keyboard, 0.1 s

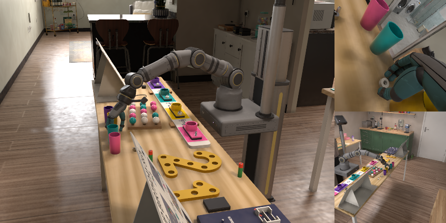R -195 572 1241, 1 100 1, -72 1 -69, 24, tips 12 20 104, 18 57 105, 4 57 105. Base. Camera 589, 1 36 93, 100 -2 0

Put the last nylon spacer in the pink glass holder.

> f1 x9 index 0 -2 0 middle 0 -2 0
